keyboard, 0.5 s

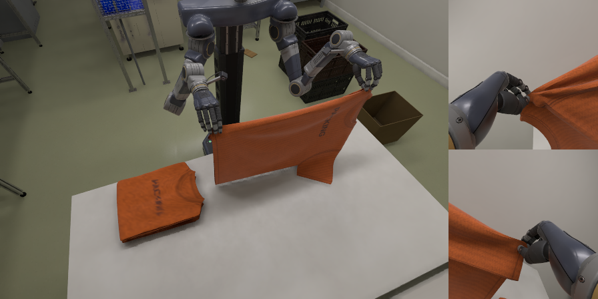R -29 564 487, 23 74 -64, 25 -68 -69, 0, tips 18 48 121, 19 62 126, 4 57 125, -13 51 122, -27 53 109. L 547 563 696, 23 74 -63, -25 67 70, 0, tips 21 -46 121, 28 -60 126, 4 -59 127, -12 -51 122, -28 -53 109. Base. Camera 1748, -1 81 58, 100 1 0

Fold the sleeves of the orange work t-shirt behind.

R> a10 r50 w26 k4 l1 middle 0 -2 -1 L> a9 r50 w27 k4 l1
